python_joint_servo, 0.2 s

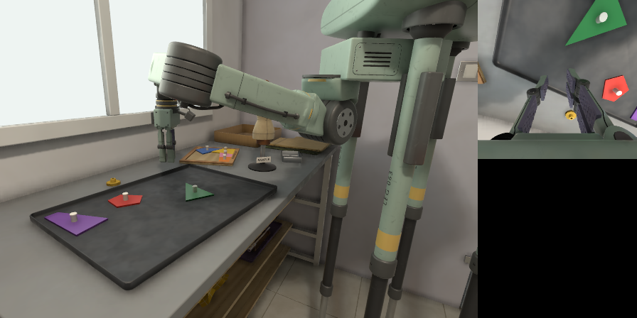R joints -36 105 85 109 -106 -90 -67, 659 -160 94, 0 0 -100, 12 99 0, 33. Torso joints 618. Base. Camera 443 665 319, -1 -96 -27, -100 0 2
arm.servo_j([-0.632, 1.824, 1.477, 1.909, -1.844, -1.571, -1.166])
arm.gripper.move(0.033)
torso.move(0.618)
base.move(0.000, 0.000, 0.000)

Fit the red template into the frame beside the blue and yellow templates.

arm.servo_j([-0.720, 1.806, 1.478, 1.874, -1.825, -1.587, -1.048])
